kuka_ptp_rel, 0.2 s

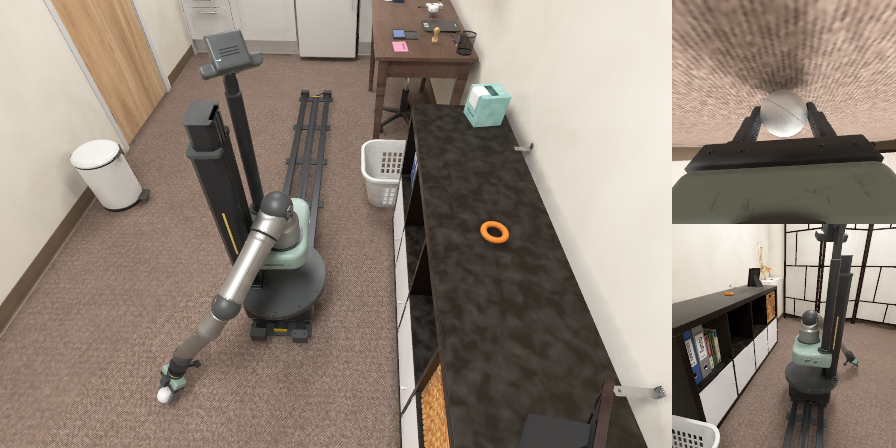R joints 114 112 -41 54 -21 -23 72, -446 -460 52, -46 -43 -77, 69 -73 0, 63. Torso joints 125. Base. Camera 249 -884 1603, 0 65 -76, 100 0 0

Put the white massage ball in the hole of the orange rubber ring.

PTP_REL {A1 -2.93, A2 -4.55, A3 0.21, A4 9.23, A5 0.52, A6 -4.10, A7 -0.97}
GRIP(53.0)
